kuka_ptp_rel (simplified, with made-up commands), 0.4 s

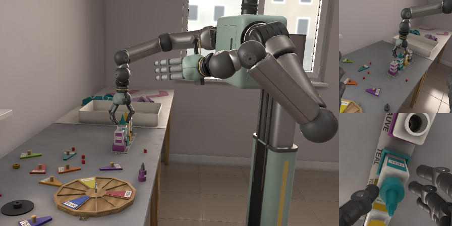R joints 80 57 -97 90 -75 -6 114, 524 -377 134, 0 -1 -100, 99 16 0, 37, tips 0 -30 145, 23 34 146, 0 24 149, -23 35 147. L joints -16 46 47 136 -69 38 157, 379 225 462, 33 -93 -16, -94 -34 4, 126, tips 0 76 145, 23 -74 147, 0 -74 147, -23 -74 147. Torso joints 848. Base. Camera 630 1355 585, -19 -95 -23, -98 19 4

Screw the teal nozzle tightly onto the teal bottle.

R: PTP_REL {A1 4.38, A2 0.06, A3 -6.05, A4 1.08, A5 2.30, A6 2.13, A7 -44.96}
R: GRIP(42.5)
R: SET_thumb({thumb_x 0.0, thumb_y 1.2, thumb_z 0.1})
R: SET_index({index_x 0.0, index_y -2.8, index_z 1.2})
R: SET_middle({middle_x 0.0, middle_y 4.5, middle_z -0.6})
R: SET_ring({ring_x 0.0, ring_y -3.4, ring_z 0.0})
L: PTP_REL {A1 0.28, A2 0.16, A3 0.21, A4 0.15, A5 0.06, A6 0.12, A7 0.59}
SET_torso({t1 -2.7})
